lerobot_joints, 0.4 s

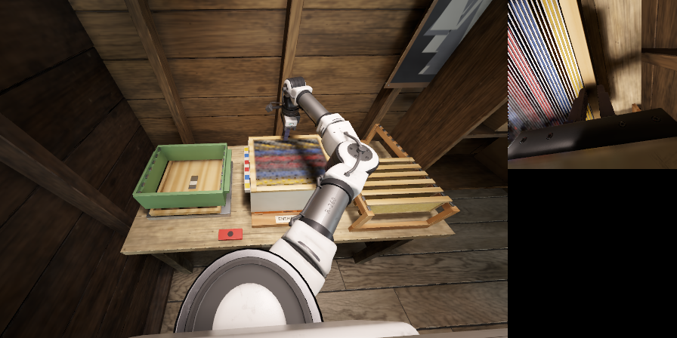R joints 48 92 -86 64 -91 92 -74, 869 -182 241, 4 0 -100, 100 0 4, 20. Torso joints 684. Base. Camera 248 -4 732, 65 -4 -76, -5 -100 0
{"j1.pos": 48.4, "j2.pos": 91.6, "j3.pos": -85.9, "j4.pos": 63.9, "j5.pos": -90.7, "j6.pos": 92.2, "j7.pos": -74.3, "grip.pos": 18, "t1.pos": 683.9, "forward.pos": 0.0, "left.pos": 0.0, "turn_left.pos": 0.0}

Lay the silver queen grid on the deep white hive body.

{"j1.pos": 47.7, "j2.pos": 91.4, "j3.pos": -86.1, "j4.pos": 62.7, "j5.pos": -90.8, "j6.pos": 92.4, "j7.pos": -73.9, "grip.pos": 0, "t1.pos": 683.9, "forward.pos": 0.0, "left.pos": -0.2, "turn_left.pos": 0.0}
